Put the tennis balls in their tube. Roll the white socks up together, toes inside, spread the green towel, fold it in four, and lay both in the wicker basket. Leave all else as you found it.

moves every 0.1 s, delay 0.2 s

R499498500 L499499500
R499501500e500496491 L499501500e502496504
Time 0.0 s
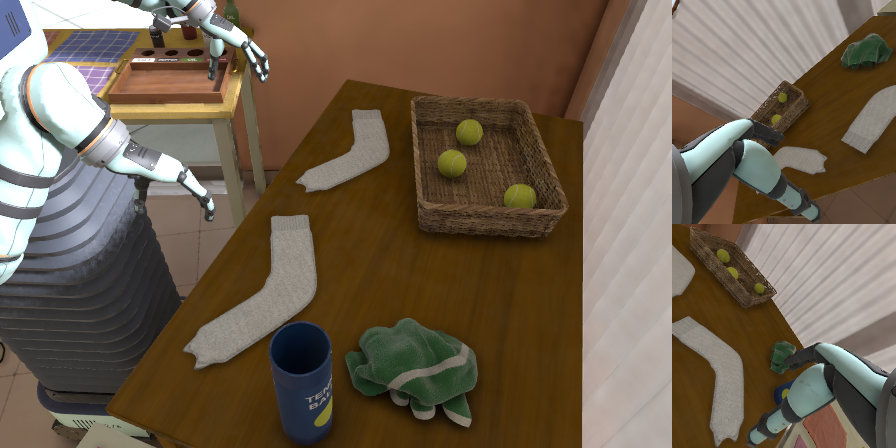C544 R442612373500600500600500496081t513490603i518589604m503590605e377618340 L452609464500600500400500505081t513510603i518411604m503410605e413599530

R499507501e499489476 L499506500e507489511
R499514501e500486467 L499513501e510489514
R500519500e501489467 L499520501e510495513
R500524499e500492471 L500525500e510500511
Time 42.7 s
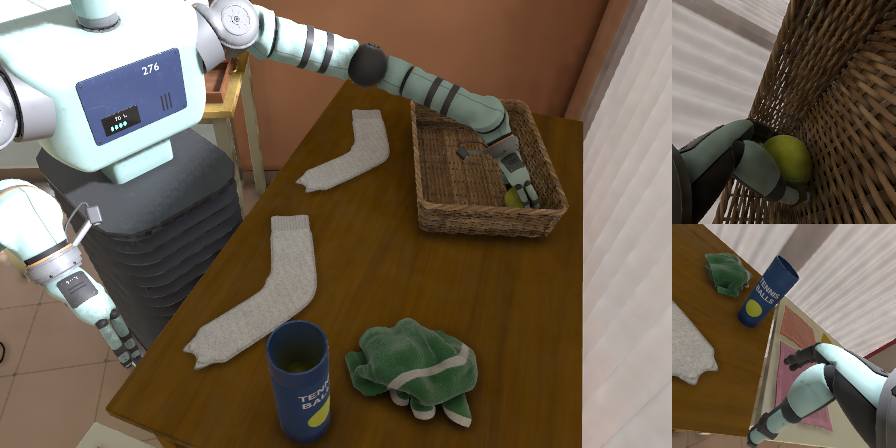C544 R421643343499600500572500430081t513490603i518589604m503590605e333608336 L601674445539592489476521595056t513495605i518427605m503427606e516621501

L493450495e505469514
L486450488500500501500e503469513
L479455480500501502500e501473510
L472466473499501502500e502477506
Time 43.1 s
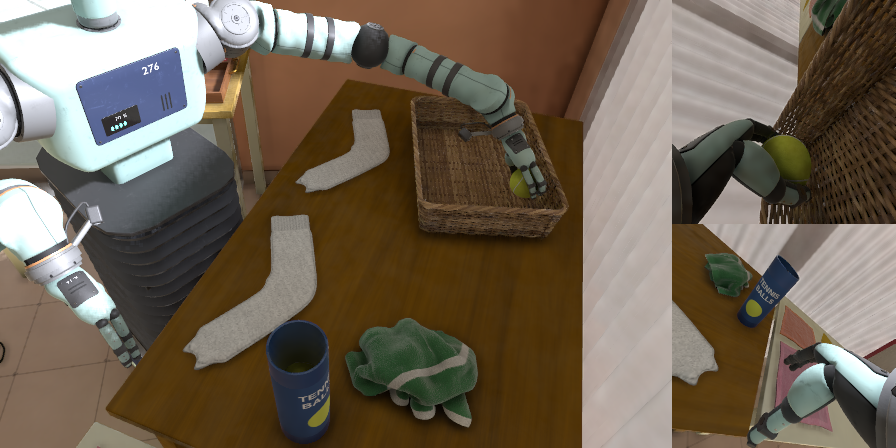C544 R421643343499600500572500430081t513490603i518589604m503590605e333608336 L600659444539591490476521595055t513495604i518427605m503427606e517611508

L467474467499501503500
L464480465499501503500
L463482464499501503500
L463483463500502504500
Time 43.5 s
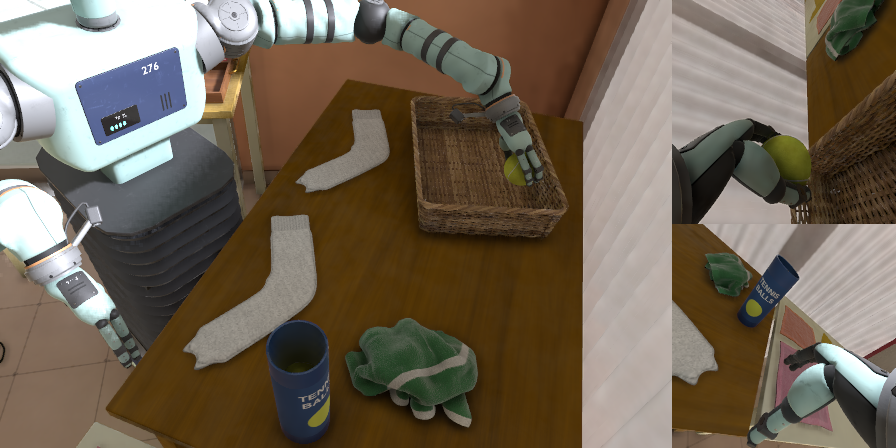C544 R421643343499600500572500430081t513490603i518589604m503590605e333608336 L588644432536593489476521595055t513495604i518427605m503427606e518600512

L463483463500502504500
L463484464499501503500
L463484464499501503500
L463484464499501503500
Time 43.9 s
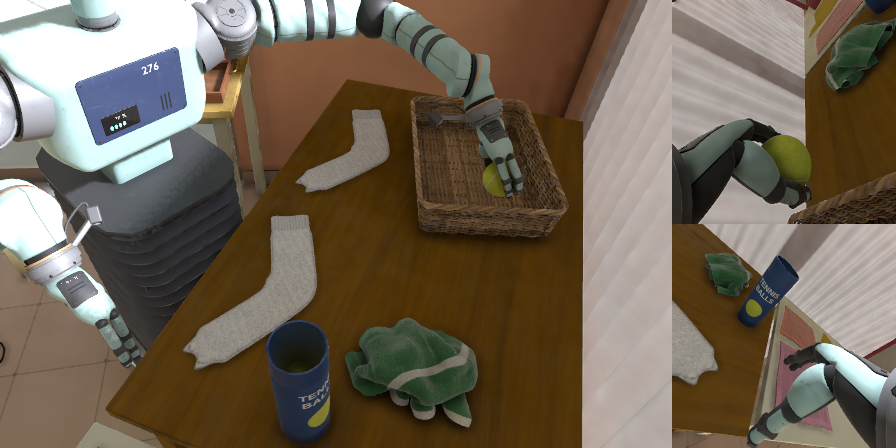C544 R421643343499600500572500430081t513490603i518589604m503590605e333608336 L572637416532594488477520595055t513495604i518427605m503427606e519596508

L463483464499501503500
L463484464499501504500
L464484464499501504500
L463484464500502503500
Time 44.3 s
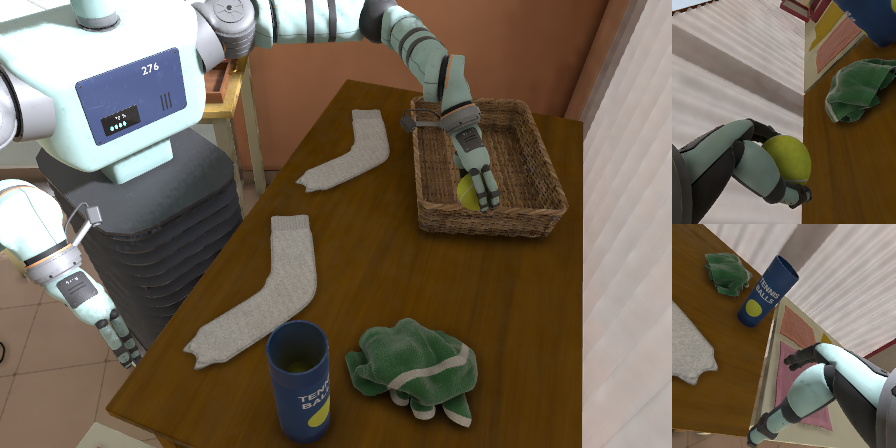C544 R421643343499600500572500430081t513490603i518589604m503590605e333608336 L556631400528595487477520595055t513495604i518427605m503427606e521595499

L463484464500502503500e501494466
L464484464499501503500
L464484465499501503500
L464483465499501503500
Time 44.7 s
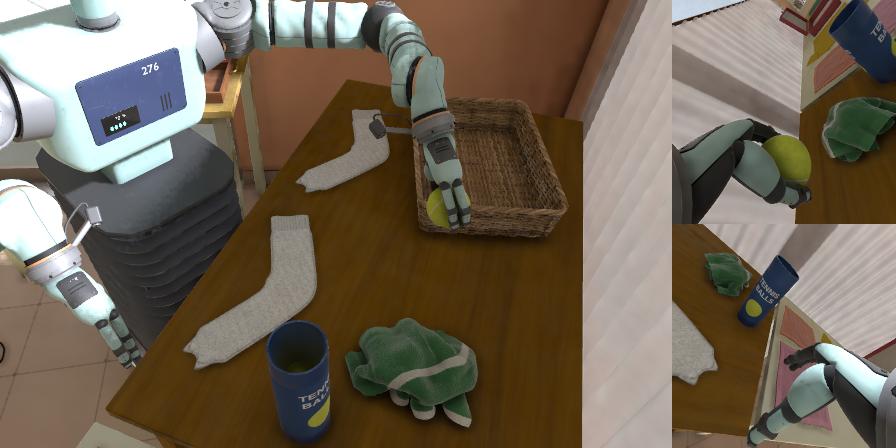C544 R421643343499600500572500430081t513490603i518589604m503590605e333608336 L540624384522596486478519596055t513495604i518427605m503427606e522594486

L463483465499501503500
L463484465499501503500
L464484464499501502500
L464486464499501503500
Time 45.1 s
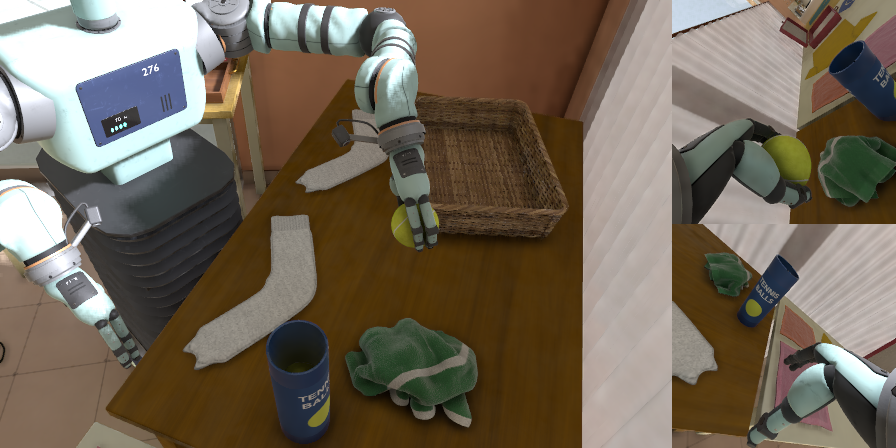C544 R421643343499600500572500430081t513490603i518589604m503590605e333608336 L525618368518597485479519596055t513495604i518427605m503427606e520591469

L463488464499502503500
L463491465499502504500
L463493465499501504500t501487500i499508500m501506499
L463497464499501504500
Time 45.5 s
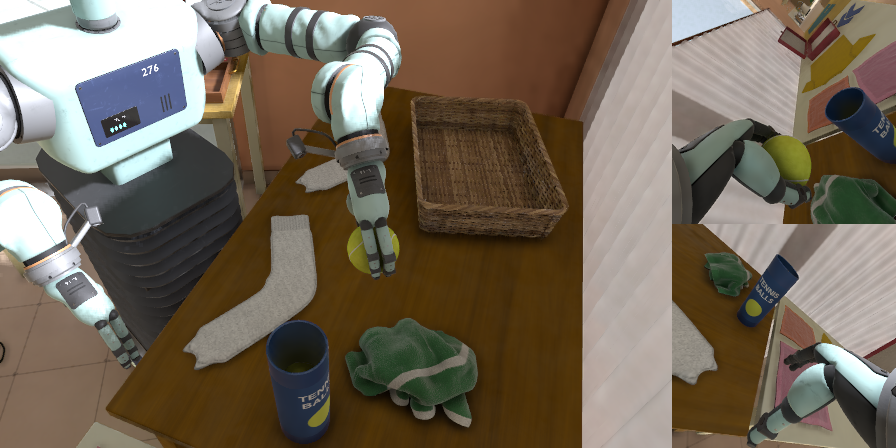C544 R421644343499600500572500430081t513490603i518589604m503590605e333608336 L508613351513598484480518596055t513495604i518427605m503427606e513588452

L465500465498502504500
L471501472498502504500
L479501481499501503500
L490500491
